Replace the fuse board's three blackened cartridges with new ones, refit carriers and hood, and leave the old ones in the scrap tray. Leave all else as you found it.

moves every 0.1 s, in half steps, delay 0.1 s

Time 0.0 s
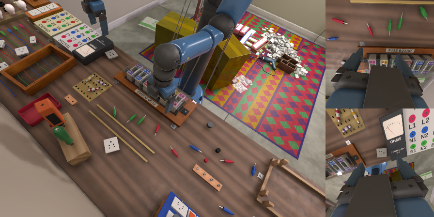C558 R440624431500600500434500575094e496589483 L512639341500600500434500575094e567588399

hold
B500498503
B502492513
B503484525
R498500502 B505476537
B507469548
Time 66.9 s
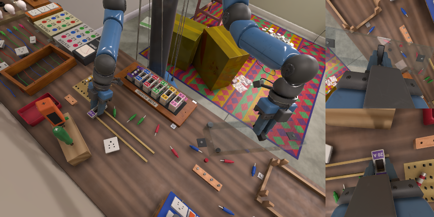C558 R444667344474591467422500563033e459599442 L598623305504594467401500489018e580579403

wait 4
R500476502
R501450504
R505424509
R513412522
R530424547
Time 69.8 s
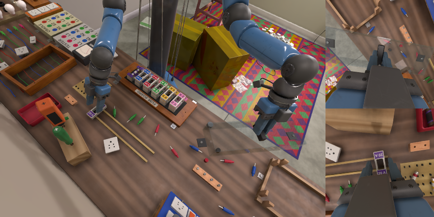C558 R443659343474591467421500561048e459600443 L598623305504594467401500489018e580579403

hold
hold
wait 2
R500516502
R502532500
R500534500
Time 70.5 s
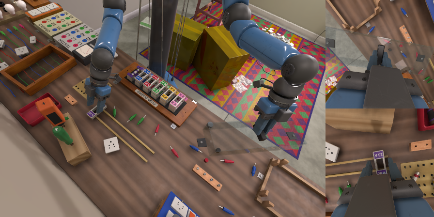C558 R443663344474591467421500561048e459600443 L598623305504594467401500489018e580579403

R500526500
R500514500
hold
R500500502
R500498502500498500460
R500498502500498500460
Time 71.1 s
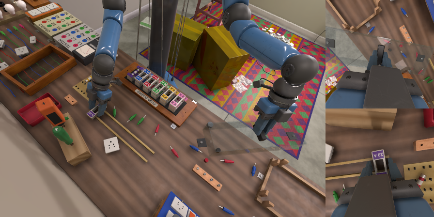C558 R443667343474591467421500561048e459599442 L598623305504594467401500489018e580579403

R500498502500500500460
R500500502
R500500500500500500460
R500500500500500500490
R500500500500500500490
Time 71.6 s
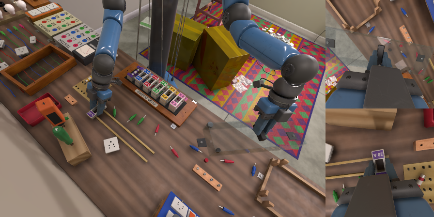C558 R443667343474591467421500561033e459599442 L598623305504594467401500489018e580579403

R500500502500500500490
hold
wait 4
R500476500
R500448502
R505420509
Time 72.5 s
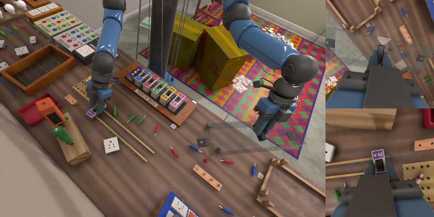C558 R444661343475591467421500561033e459600443 L598623305504594467401500489018e580579403

R513410522
R532424547
R549450571500502502500
R557472585
R560486589500502500500
